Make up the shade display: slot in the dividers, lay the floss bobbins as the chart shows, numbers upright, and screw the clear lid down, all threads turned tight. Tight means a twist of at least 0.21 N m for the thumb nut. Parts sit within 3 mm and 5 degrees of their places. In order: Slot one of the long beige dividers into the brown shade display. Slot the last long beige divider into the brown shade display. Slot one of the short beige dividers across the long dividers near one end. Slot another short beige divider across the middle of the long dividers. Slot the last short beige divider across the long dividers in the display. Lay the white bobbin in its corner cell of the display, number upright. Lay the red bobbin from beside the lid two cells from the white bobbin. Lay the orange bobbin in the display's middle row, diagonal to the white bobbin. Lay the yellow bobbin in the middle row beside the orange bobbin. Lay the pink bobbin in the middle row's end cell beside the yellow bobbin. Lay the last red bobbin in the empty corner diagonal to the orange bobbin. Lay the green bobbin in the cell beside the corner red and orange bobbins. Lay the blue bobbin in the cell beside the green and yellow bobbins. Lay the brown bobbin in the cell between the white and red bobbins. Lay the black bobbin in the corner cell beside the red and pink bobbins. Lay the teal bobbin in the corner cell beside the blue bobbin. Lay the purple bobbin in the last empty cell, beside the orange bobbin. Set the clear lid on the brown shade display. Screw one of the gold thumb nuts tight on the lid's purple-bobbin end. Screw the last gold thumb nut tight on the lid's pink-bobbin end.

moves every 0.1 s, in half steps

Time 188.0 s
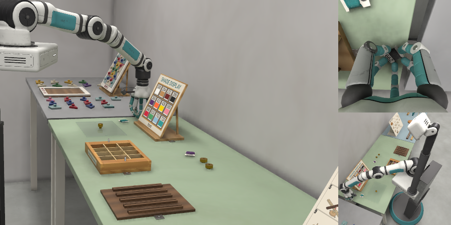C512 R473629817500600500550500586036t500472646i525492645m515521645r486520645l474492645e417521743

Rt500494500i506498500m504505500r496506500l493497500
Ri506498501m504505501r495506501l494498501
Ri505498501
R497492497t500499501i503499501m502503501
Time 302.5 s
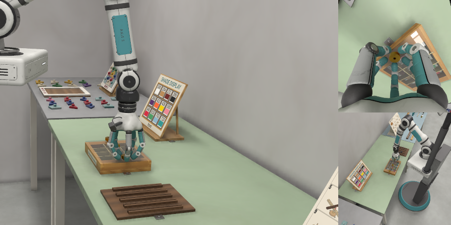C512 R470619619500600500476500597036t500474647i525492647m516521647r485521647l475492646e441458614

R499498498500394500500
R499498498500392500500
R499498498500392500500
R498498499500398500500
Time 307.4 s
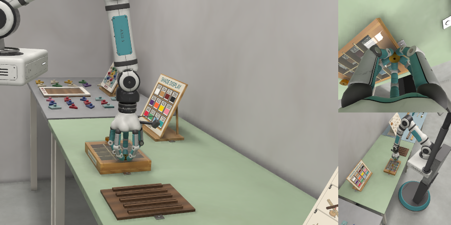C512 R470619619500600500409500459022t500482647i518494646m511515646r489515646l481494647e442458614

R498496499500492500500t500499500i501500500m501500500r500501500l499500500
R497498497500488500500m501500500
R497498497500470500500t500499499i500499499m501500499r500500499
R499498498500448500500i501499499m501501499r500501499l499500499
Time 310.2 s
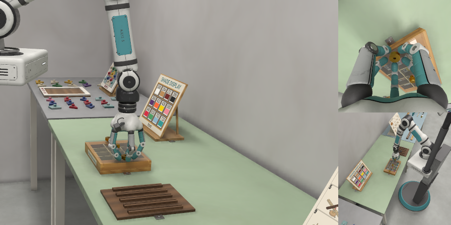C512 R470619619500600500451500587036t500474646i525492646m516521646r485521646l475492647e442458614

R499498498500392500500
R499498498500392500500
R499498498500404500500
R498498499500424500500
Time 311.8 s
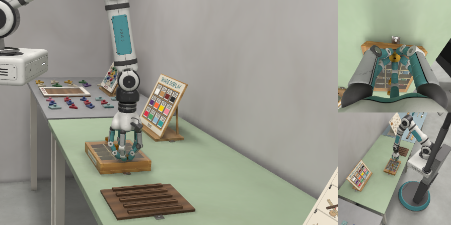C512 R470619619500600500416500554024t500480647i519493647m512516647r488517647l481495648e442458614

R496500499500606500500t500506497i490504495m494494496r506491495l510501495
R498500499500608500500t500510495i486506493m492491493r508488493l515503492
R499498498500608500500
R499498498500608500500t500509496
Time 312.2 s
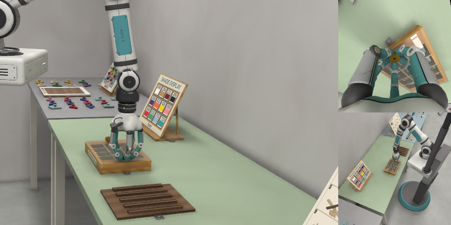C512 R470619619500600500480500598021t500482646i518493647m511515646r489516646l482496647e442458614

R498498499500608500500l514502493
R498498499500608500500
R499498498500608500500
R499498498500608500500
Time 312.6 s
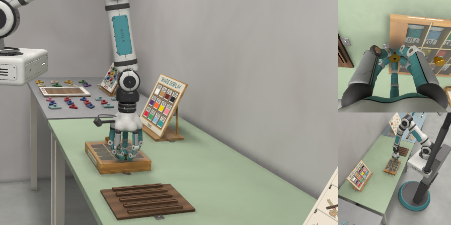C512 R469619619500600500557501582021t500482646i518493647m511515646r489516646l482495647e442458614

R499498498500608500500
R499498498501608498500
R499498498501608498500
R499498498502608501500
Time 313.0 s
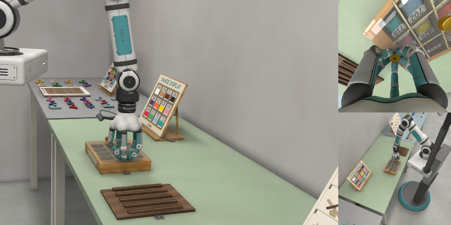C512 R469619619500600500599500517021t500482646i518493647m511515646r489516646l482495647e442458614

R499498498502608501500
R499498498500608500500
R499498498500608500500r508490494l514501493
R499498498500608500500
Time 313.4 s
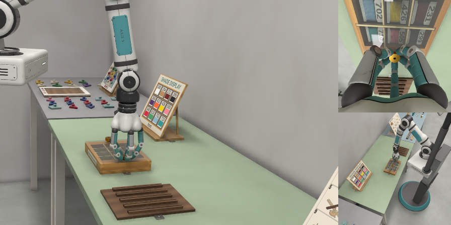C512 R469619619500600500586500449021t500482647i518493647m511515646r489516646l482495647e442458614

R499498498500608500500
R499498498500608500500
R499498498500608500500
R499498498498608499500
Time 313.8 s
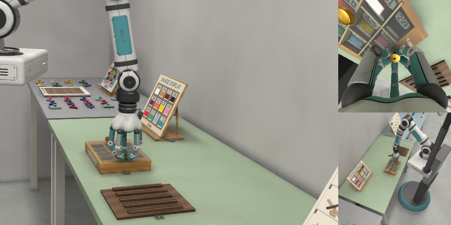C512 R470619619499600500513500401021t500482647i518493647m511515646r489515646l482495647e442459614

R499498498498608499500
R499498498501608498500
R499498498501608498500
R499498498500608500500
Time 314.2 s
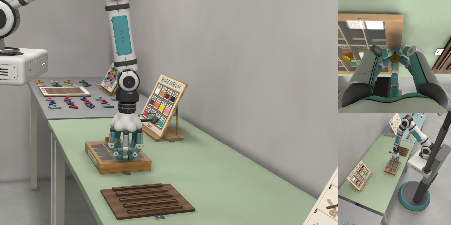C512 R470619619500600500438500421021t500482647i518493647m511515646r489516647l482495647e442458614

R499498498500596500500
R499498498500576500500
R499498498500548500500l514500493
R499498498500520500500
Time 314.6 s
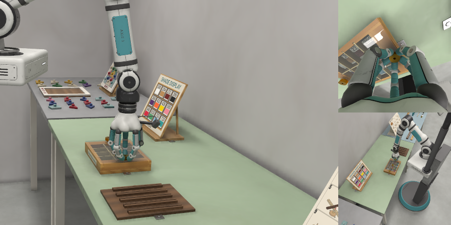C512 R470619619500600500409500458021t500482647i518493647m511515646r489516647l482495647e442459614

hold
R499498498500500500500
Ri488505493r508491494
R499498498500498500500t500504498i494502497m497496497r504496497l507500497
R499498498500496500500t500499500i500500501m501500500r500499500l500500501
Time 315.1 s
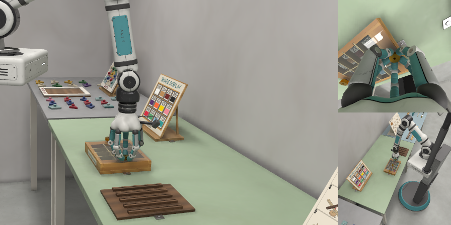C512 R470619619500600500409500458022t500482647i518493647m511516646r488516647l481495647e442459614

R497498497500494500500i501500500r500501500l499500500
R497498497500492500500t500499500m500501500r500501500
R498500499500478500500i501500499m500501500l500500499
R498500499500456500500t500499499i501500499m501502499r500501499l499499499
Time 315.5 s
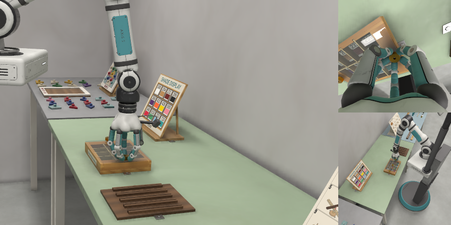C512 R470619619500600500413500451025t500480647i520493647m512517646r487517647l480494647e442458614

R499498498500432500500t500494500i505498500m503504500r497504500l495498500
R499498498500410500500t500493499m504505500r497506499l495498500
R499498498500396500500t500495500i504499500m503503501r498504500
R496498499500392500500r499501500
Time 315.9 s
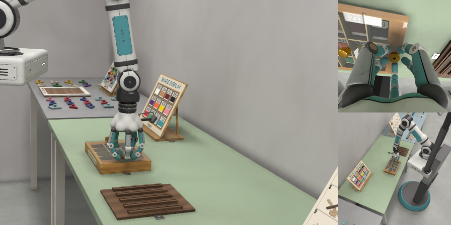C512 R470619619500600500458499409037t500474646i524492647m515521646r485522646l476493647e442459614

R496498499500392500500t500500501
R499498498502392501500t500501500
R499498498502392501500
R499500498500392500500
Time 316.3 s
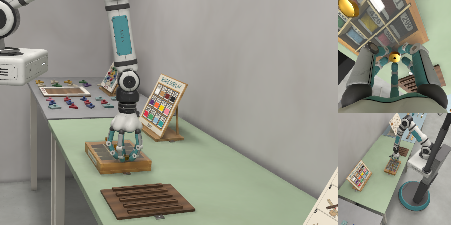C512 R469619619500600500545500411037t500474646i525492647m516521647r484521647l475493647e442458614

R499500498500392500500
R498498499500392500500
R499498498500392500500
R499498498500392500500
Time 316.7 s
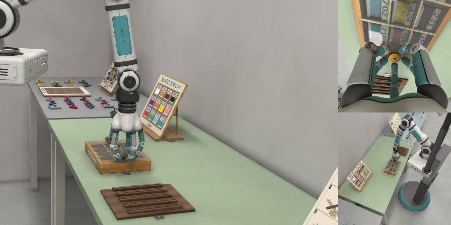C512 R470619619500600500596500471036t500474646i525492647m516521647r484521647l475493647e442459614

R499498498500392500500
R498498499500392500500
R498498499500394500500
R499498498500394500500
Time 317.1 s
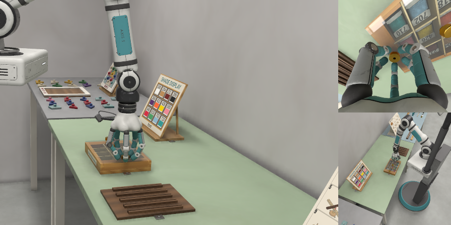C512 R470619619500600500588500548036t500474646i525492647m516521647r484521647l475493647e442458614

R499498498500392500500
R499498498500392500500
R499498498500392500500
R499498498500392500500
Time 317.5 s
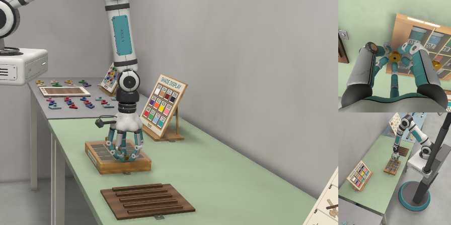C512 R470619619500600500527500596036t500474646i525492647m516521647r484521647l475493647e442458614

R498498499500392500500
R498498499500392500500
R497498497500392500500
R497500497500392500500
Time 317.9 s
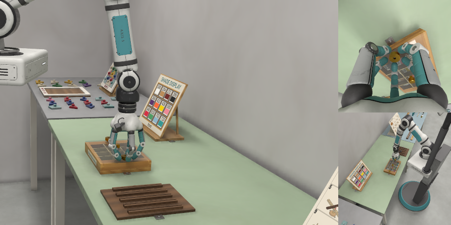C512 R469619619500600500449500586036t500474646i525492647m516521647r484521647l475493647e442458614

R499500498500392500500
R499498498500392500500
R499498498500398500500
R498498499500416500500
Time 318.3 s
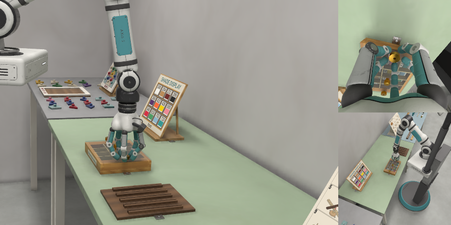C512 R470619619500600500404500527036t500474646i525492647m516521647r484521647l475493647e442459614

R498498499500440500500
R499498498500470500500
hold
hold
Ri499500500m499499500r501500500l501500500
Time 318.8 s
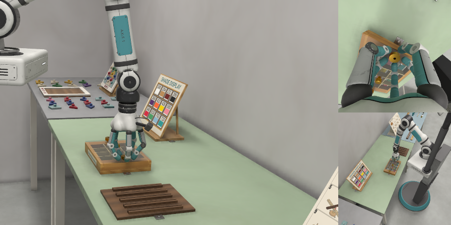C512 R470619619500600500400500507036t500474646i525492647m516521647r484521647l475493647e442459614

R498498499500506500500t500504500i496501500m497496500r503497500l505501500
R498498499500510500500t500505500i495502500r503496500
R499498498500512500500i495502500m497496500r503496500l506501500
R497498497502528501500t500505500i495502500m497496500r503496500l506502500
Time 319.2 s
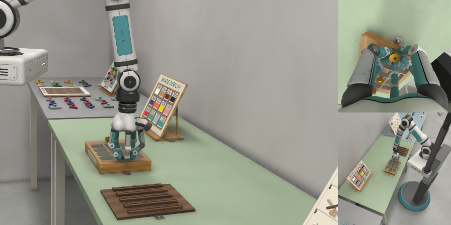C512 R470619619500600499401500513028t500478646i521493647m513518647r487518647l480493647e442459614

R497498497502550499500t500505500i495502500m497496500r503496500l506502500
R499498498501576498500t500503500i499500499m496495499r500499499l501501499
R499500498500594500500t500503498i495502497m496496497r503495497l507501496
R498500499500600500500t500508495i488505493m492490493r508489493l514503492
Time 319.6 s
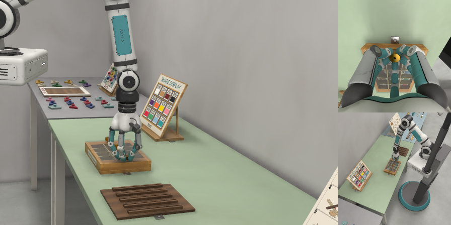C512 R470619619500600500421500561024t500481647i519493647m511515647r488517647l481495647e442458614

R498498499500602500500t500513492i481508489m488485488r512483489l521505488
R499498498500604500500i481508489m488484488r512483489l521506488
R499498498500604500500t500513493r511484489
R499496498500604500500i482508489l520505488
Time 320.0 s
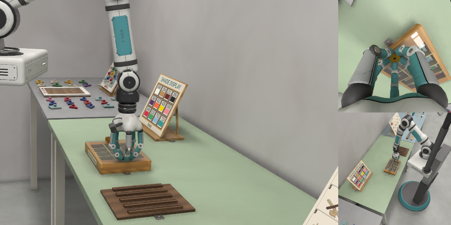C512 R470619619500600500485500599021t500482646i517493646m511515646r489515646l483495647e442459614

R499496498500604500500l521504488
R498498499500604500500
R498496499500604500500
R499496498500604500500
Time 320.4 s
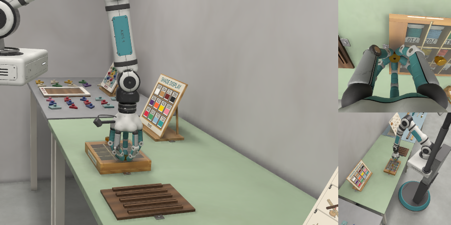C512 R470619619500600500550500587021t500482646i517493646m511514646r489515646l483495647e442459614

R499498498500604500500
R499496498501604498500i482510489l521504488
R499496498501604498500
R498496499502604501500
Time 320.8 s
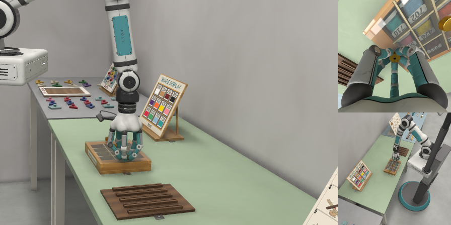C512 R470619619500600500598500518021t500482646i517493646m511514646r489515646l483495647e442459614

R499496498502604501500
R499496498500604500500
R498496499500602500500
R499496498500604500500m487485489l521503488
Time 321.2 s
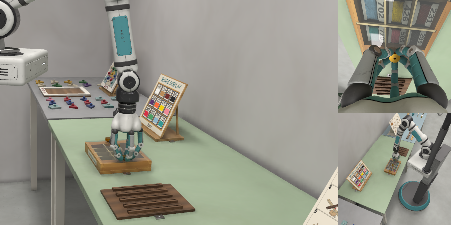C512 R469619619500600500588500453021t500482646i517493646m511514646r489515646l483495647e442459614

R499496498500600500500
R499496498500590500500
R499496498501580498500i483512489l522500488
R499496498501578498500i483514488m484487488l522499488
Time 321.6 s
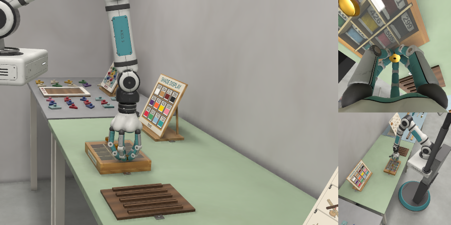C512 R469619619500600500531500405021t500482646i517490646m514513646r492516646l482497647e442459614

R501496498500576500500i483515488r507483490l522497488
R501496498500576500500i483516488m481489488r505482490l523495488
R499496498500576500500i483516488m480490489l524492488
R499496498500578500500m479491489r503482491l524490488
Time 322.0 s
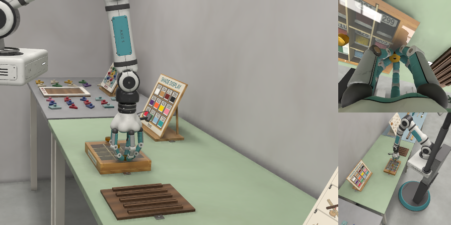C512 R469619619500600500477500403021t500482646i517493646m515511646r494517646l482499646e442459614

R501496498500570500500
R497498497500540500500i485513489m477493489r502479490l522501488
R492498498500514500500t500510494i488512491m478494489r501476489l518510488
R488496497i491511492r501475488l512517491
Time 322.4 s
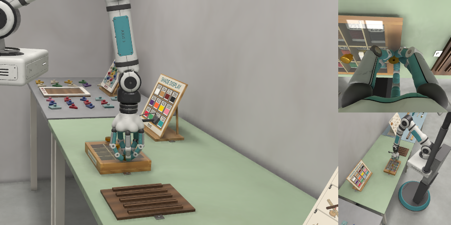C512 R471619619500600500448500415019t500485645i512495644m513510645r493520647l490484644e442459614

Rt501508495m480494489r501474487l512519490
Rt500505497i494505495m489494493r503483492l510509494
Rt500501500i499501500m497499499r501495499l503502499
Rt500499500i500499500m500501500r500500501l501499499
Ri501500500m500501500r499500500
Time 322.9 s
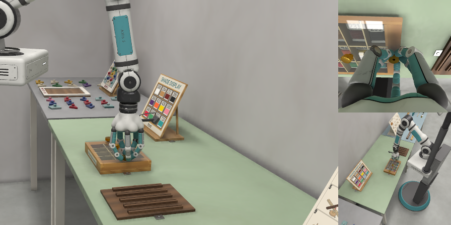C512 R471619619501600500447501415022t500483645i514494645m515510646r493521647l487484646e442458614

Rt500500499m499502500r499501500l501500499
Rt500500499i500501499r498501499l501500499
R492500498t500497499i502501499m500504499r497503500l498500499
Rt500492500i509500499m502509499r494503500l492501500
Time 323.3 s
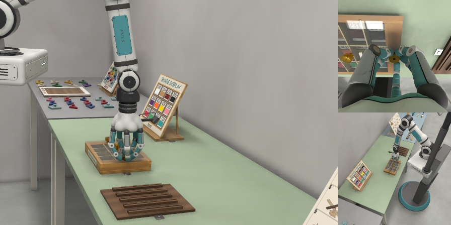C512 R470619619500600500447500416026t500481645i516492645m516512646r491522646l486483645e442458614

Rt500493501i511499500m502511500r494501500l491503501
Rt500495502i511499501m500509501r495499500l491506502
R499492498t500498501i505499501m499504501l494506501
R499474498i500500501
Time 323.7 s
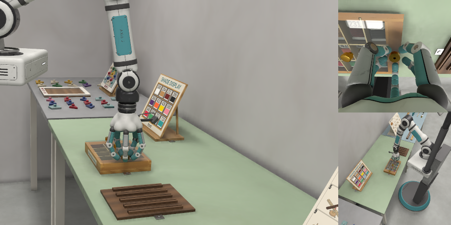C512 R470619619500600500447500415038t500474646i527492646m516522646r485523647l476489647e441458614

R498452499t500499500r499499500l498503500
R498426499
R499414498
R499426498
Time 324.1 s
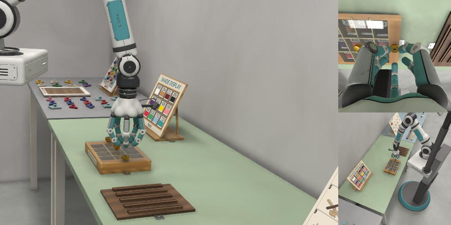C512 R470605619500600500447500415038t500473646i526492646m516522646r484522647l475492646e432447612

R497450497
R499474498
hold
hold
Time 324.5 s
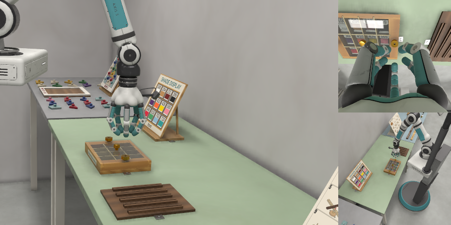C512 R470598619500600500447500415038t500473646i526492646m516522646r484522647l475492647e427443611

hold
hold
R498522499500488500500
R498548499500474500500
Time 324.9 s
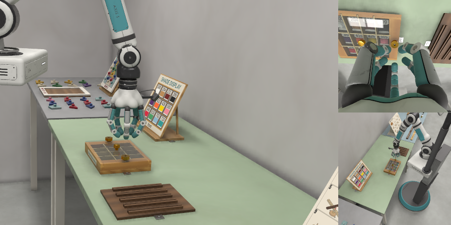C512 R469602619500600500452500412038t500473646i526492646m516522646r484522647l475492647e428444612

R499568498500464500500
R499572498500462500500
R497568497500474500500
R499556498
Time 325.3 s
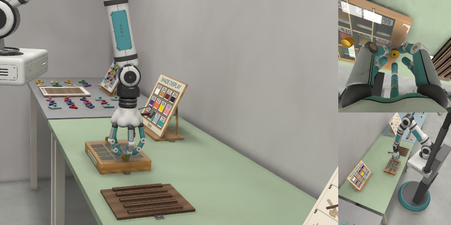C512 R470617619499600500473500404038t500473646i526492646m516522646r484522647l475492647e439455614

R499532498
hold
hold
hold
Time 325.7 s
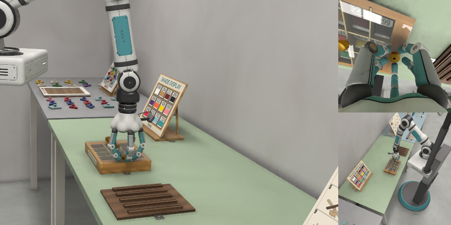C512 R470619619500600500472500404038t500473646i526492646m516522646r484522647l475492647e442459614

Rt500501500i499500500m500499500r501499500l501500500
Rt500504500i496501500m498497500r503496500l505501500
hold
Rt500504500i496501500m497497500r503496500l505502500
Rt500504500i496501500m497497500r503496500l505502500
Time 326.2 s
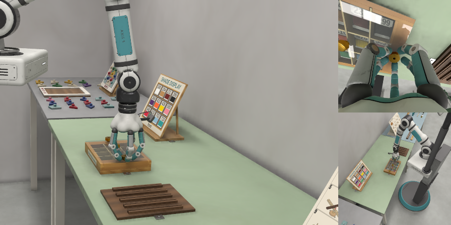C512 R470619619500600500472500404030t500477646i522493646m514519646r487518647l479493647e442459614

Rt500504500i496501500m498497500r503496500l505502500
Rt500504500i496501500m498496500r503496500l505502500
Rt500499500i496501500m498496500r500499499l500500499
Ri499500500m499498500
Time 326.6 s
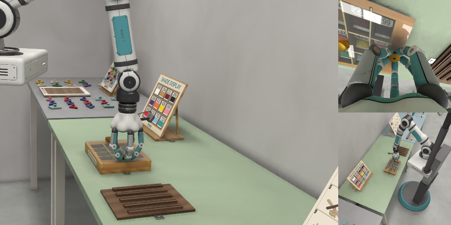C512 R470619619500600500472500404025t500480647i519494647m512517647r489516648l481494648e442459614

R499500498t500506497i493502496m496495496r505492495l509503495
Rt500511496i488504493m493490493r509487493l516505493
Rt500511495i487505492m492489492r510487492l517506492
Rm493489493
Rr508487492
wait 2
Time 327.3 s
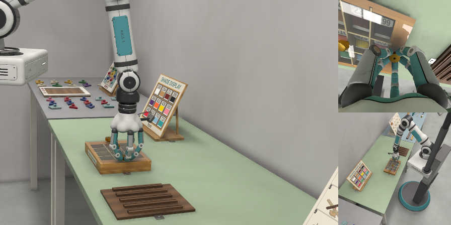C512 R470619619500600500472500404022t500481646i518494646m511516646r490515646l483494647e442459614

R499498498501516498500
R499498498501532498500
R499498498500536500500
R499498498500536500500t500510495i487507492m491490493r507485491l516504491
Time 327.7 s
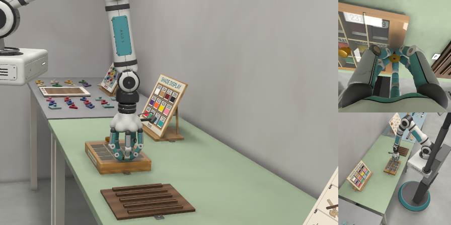C512 R469619619500600500456500410022t500481646i517492646m513514646r491517646l482496647e442459614

R499498498500538500500t500511494i486509491m489489492r507482490l519503490
R499498498500536500500t500512494i484511490m487489491r507480489l521501488
R499498498500522500500t500513493i484513489m486489490r506478488l522500487
Ri485515489m485491490r504477488l523498487
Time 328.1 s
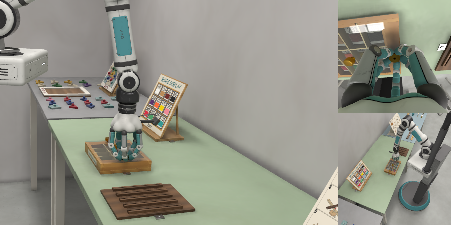C512 R469619619500600500437500423021t500482646i516490646m514512645r494518646l482498646e442459614

Ri486516490m484491491r503477488l523497488
hold
Rt500509495i488509492m487494493r506484491l517501491
Rt500503499i496504498m496498498r501494498l506499498
Rt500499500i501500500m501500500r499500500l500499500
Rr499500500l500499500
Rt500499500m500501500r499500500l500499500
